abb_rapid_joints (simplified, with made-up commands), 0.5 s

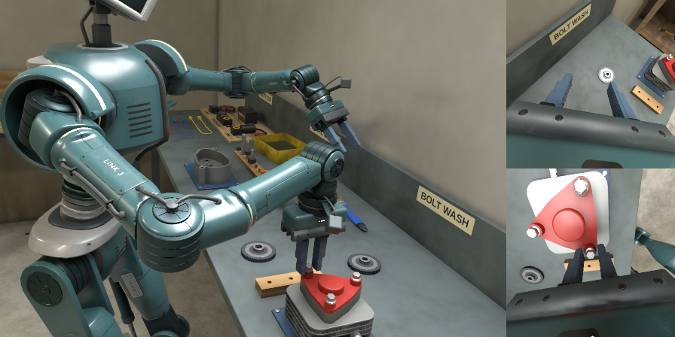R joints 70 33 -71 92 -106 98 110, 492 -150 126, -1 0 -100, -82 -58 1, 24. L joints 67 60 -60 110 -110 60 17, 557 216 249, 61 -36 -71, -51 -86 -1, 60. Torso joints 459. Base. Camera 494 -891 606, -15 92 -37, 98 17 5
T_ROB_R: MoveAbsJ [70.0,33.0,-70.8,91.6,-106.0,98.3,109.6], v10, fine, tool0;
T_ROB_R: g_MoveTo 24.0;
T_ROB_L: MoveAbsJ [67.5,59.5,-59.8,109.7,-110.5,60.2,17.2], v10, fine, tool0;
T_ROB_L: g_MoveTo 60.0;
Set_torso [459.5];
Set_base [0.0,0.0,0.0];

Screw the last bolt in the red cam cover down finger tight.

T_ROB_R: MoveAbsJ [73.2,34.1,-75.3,91.8,-102.9,95.1,42.8], v40, fine, tool0;
Set_base [0.1,0.0,0.0];
